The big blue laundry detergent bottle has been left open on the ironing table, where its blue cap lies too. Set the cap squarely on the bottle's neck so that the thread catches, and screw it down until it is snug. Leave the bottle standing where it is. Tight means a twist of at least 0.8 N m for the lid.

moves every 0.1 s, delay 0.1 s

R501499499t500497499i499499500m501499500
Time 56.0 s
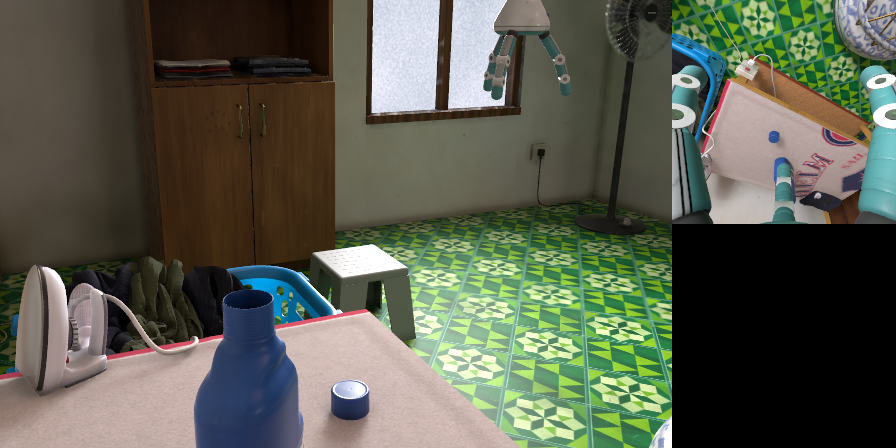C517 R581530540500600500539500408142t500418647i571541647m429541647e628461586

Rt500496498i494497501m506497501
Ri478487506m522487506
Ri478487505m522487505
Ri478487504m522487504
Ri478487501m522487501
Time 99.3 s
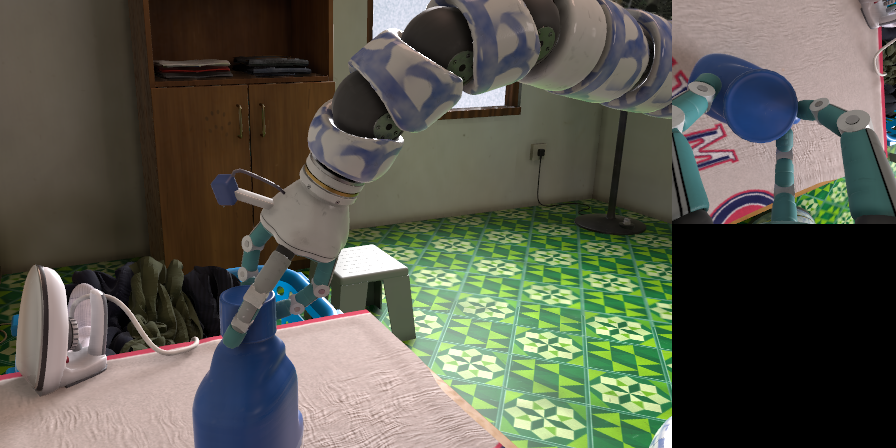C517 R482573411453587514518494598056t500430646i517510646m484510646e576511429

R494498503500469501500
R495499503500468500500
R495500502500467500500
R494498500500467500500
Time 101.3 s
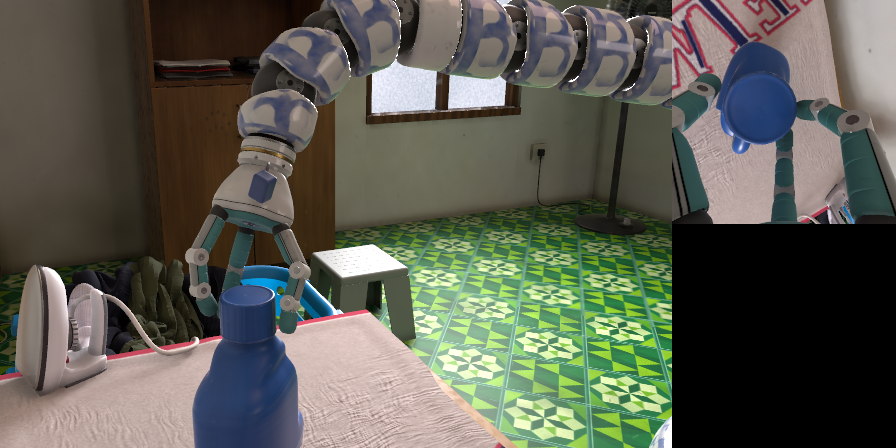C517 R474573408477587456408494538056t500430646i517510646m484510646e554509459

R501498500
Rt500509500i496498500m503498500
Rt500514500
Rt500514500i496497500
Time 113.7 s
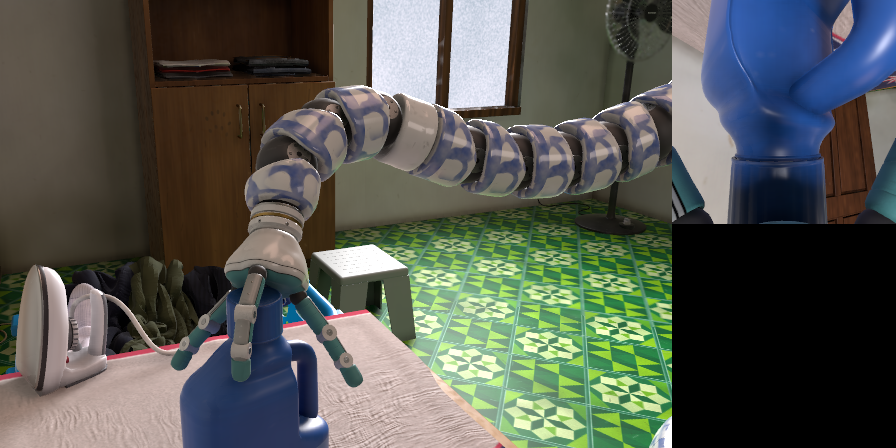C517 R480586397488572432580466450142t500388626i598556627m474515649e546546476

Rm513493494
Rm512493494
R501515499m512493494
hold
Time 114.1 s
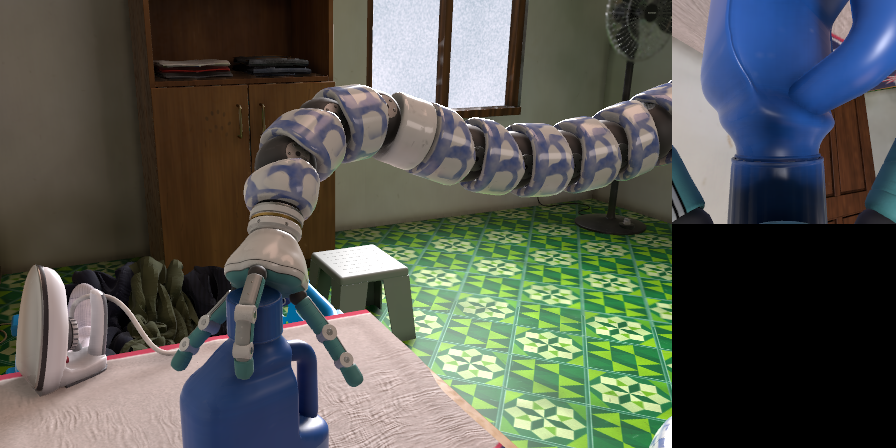C517 R481586397489572432580466451142t500388626i598556627m480512644e546546476

R501515499498501500500m507496499
R501515498498504499500m504498503
R500515498498507499500m503498503
R499515499498510499500m503498503
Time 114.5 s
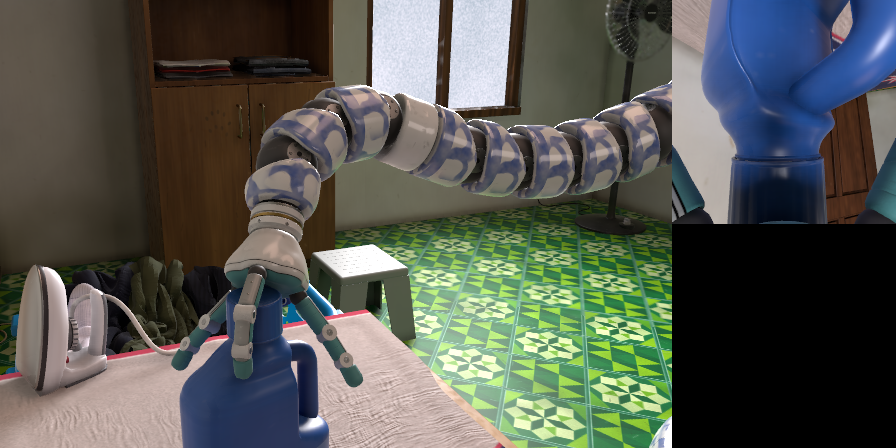C517 R480586397487572432578466448142t500388627i598556627m477514647e547547476

R498515499498511500500m504496502
R499515500498509500500m505493501
Rm508489498
Rm512484494
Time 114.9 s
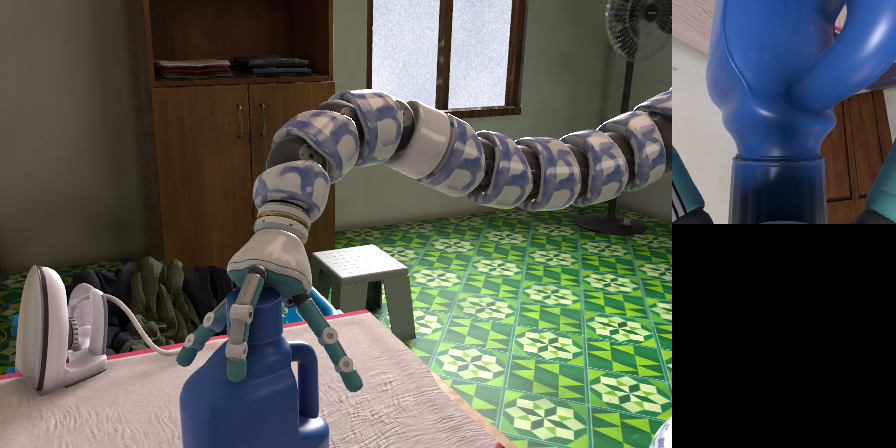C517 R479586397481572434574466442142t500388626i598556627m473518650e549551475

Rm511483494
R501515499498502499500m510483493
Rm510484493
Rm510487493
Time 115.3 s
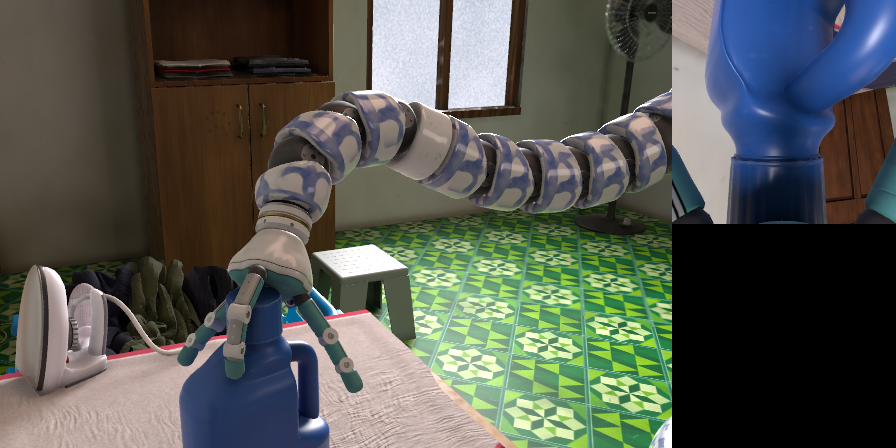C517 R480586397481572433573465441142t500388627i598556627m478508644e550551475

Rm509492496
Rt500504504m506497500
Rt500517513m504502503
Rt500529519m504503503
Rt500521514m504503503
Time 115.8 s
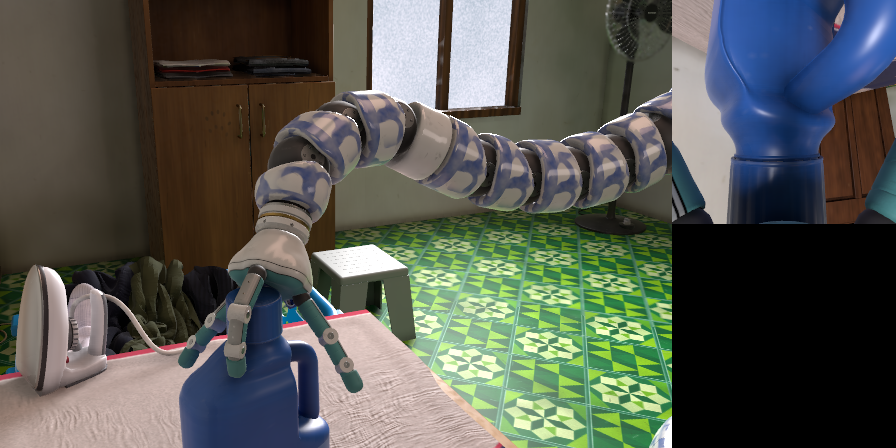C517 R479586397480572434573465441141t500403638i598556627m478515647e550551475

Rt500531514m503500503
R501515499498501500500t500532510m503495501
Rt500533508m505489498
Rt500533506m508482494
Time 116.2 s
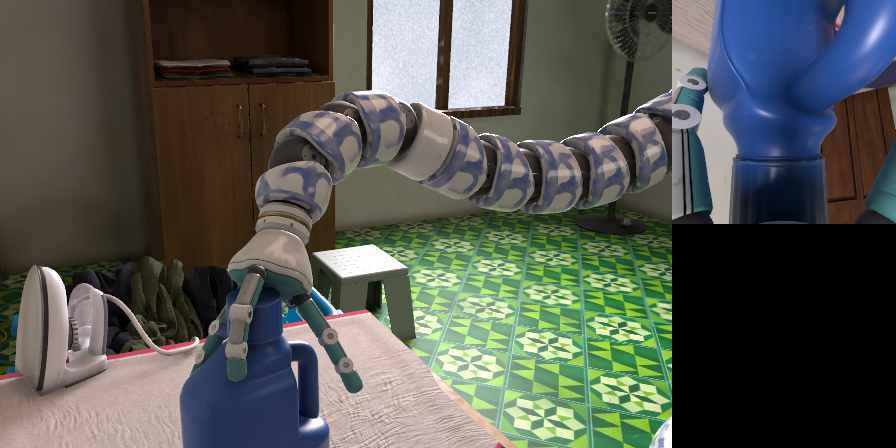C517 R479586398479572434572466440131t500425650i598556627m474520650e550551475

Rt500533505m508480494
Rt500534504
Rt500535504
Rt500536504
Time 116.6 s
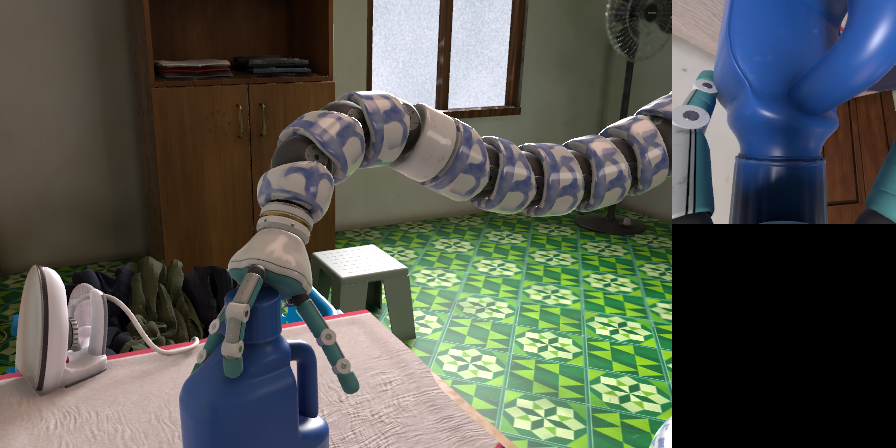C517 R479586398477573435572468439125t500429652i598556627m476514646e551552474

hold
hold
R504515496496501497500
R503515496496503496500
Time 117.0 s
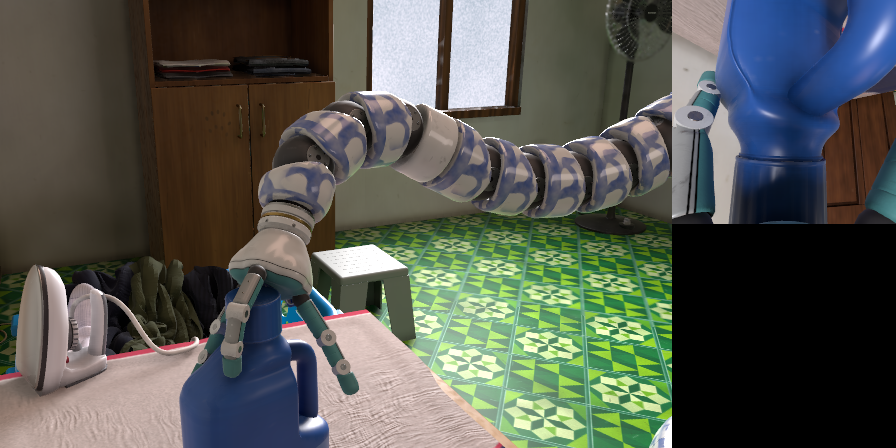C517 R479586398477573436573469438125t500430652i598556627m476514646e551552474

R503515496495505496500
R502515496495505496500
R502515497495506496500
R502515497496506496500
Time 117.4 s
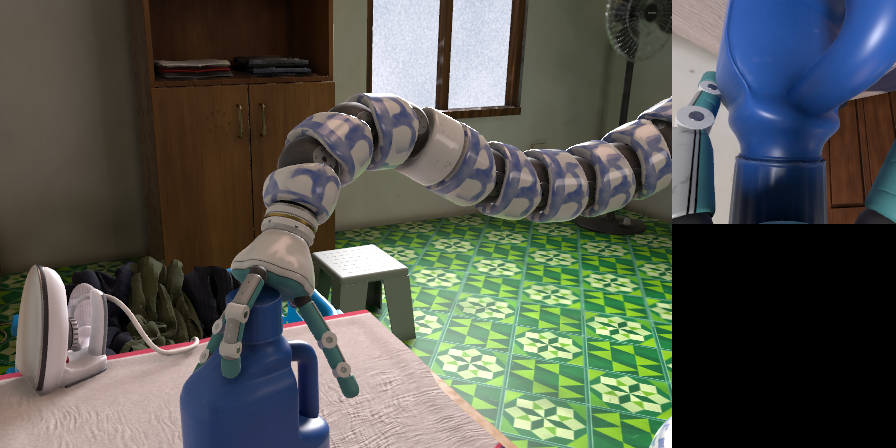C517 R478586398472573437569469434124t500431653i598556627m476514646e553554473

R502515497496507495500
R502515497496507495500
R502515497496507495500
R503515498496507496500
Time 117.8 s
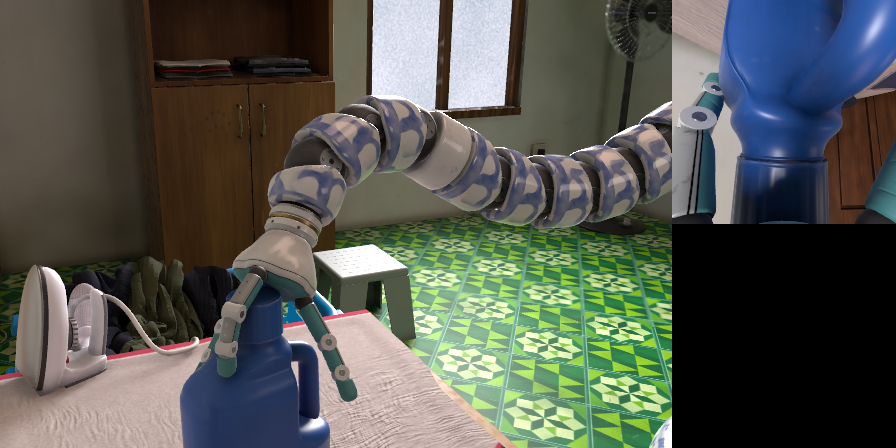C517 R478586398469572438565469431122t500434654i598556627m476514646e555556472

R503516498496508496500
R503516498497508496500
R503516498497508495500
R503516497497508495500
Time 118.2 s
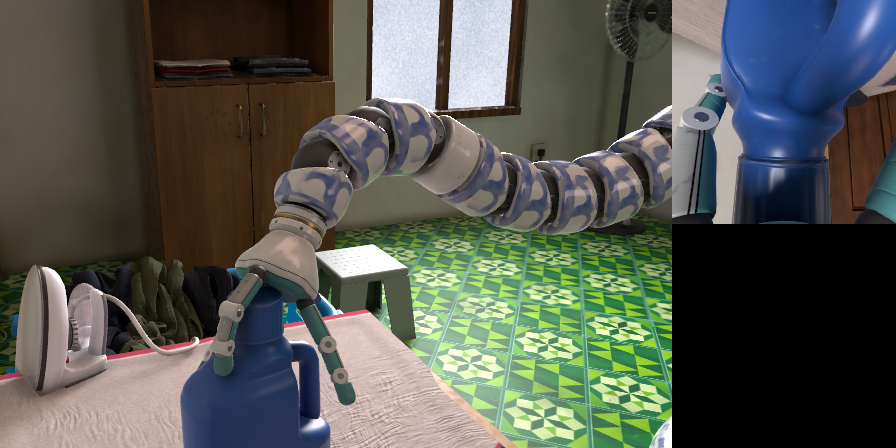C517 R477586398464572441560469426120t500437654i598556627m476514646e557557471

hold
hold
hold
hold
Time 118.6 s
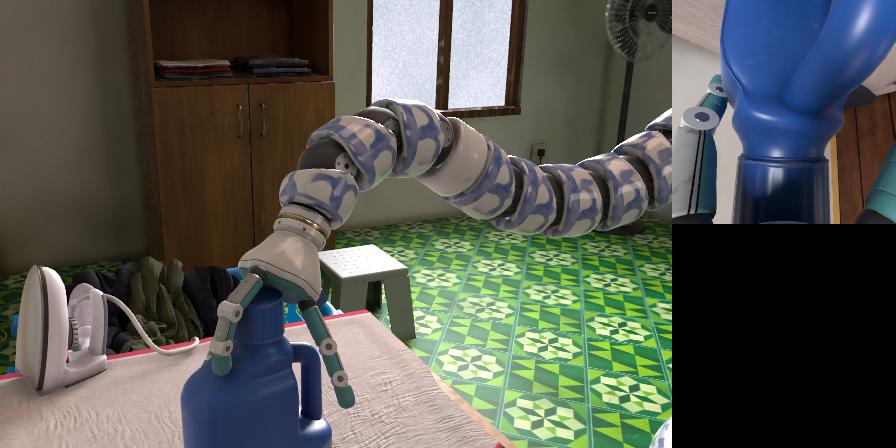C517 R477586399462572442557469424119t500437654i598556627m476514646e557558471

R503515497496497496500
R504514497496492496500
R505513496496486496500
R507512496496482496500
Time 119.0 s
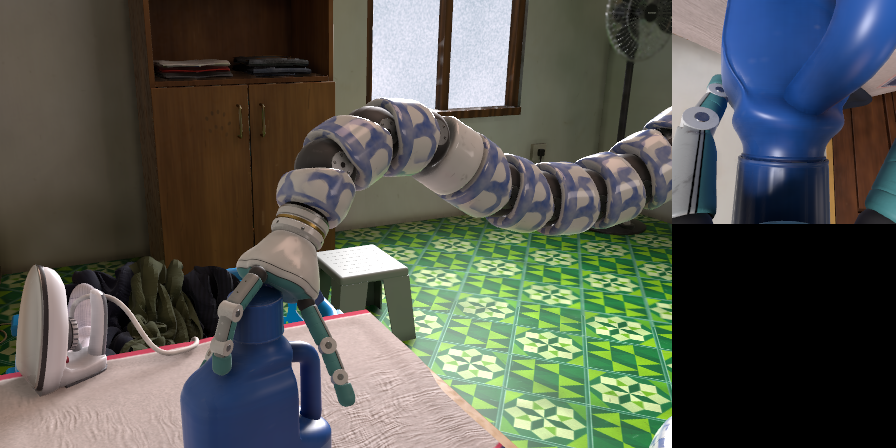C517 R477586399467573440563469429120t500437654i598556627m475512646e556556472

R509511494495478496500
R509510495495476496500
R508509496495474497500
R509508495495474497500e473469510
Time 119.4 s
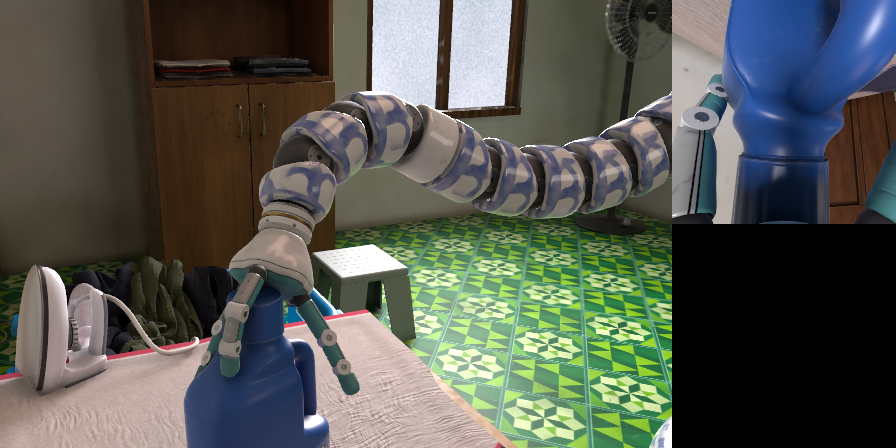C517 R479586397483573433578468446120t500437654i598556627m474512646e549550475

R508507497495476497500e474464510
R508506497495480496500
R507506498496485497500
hold
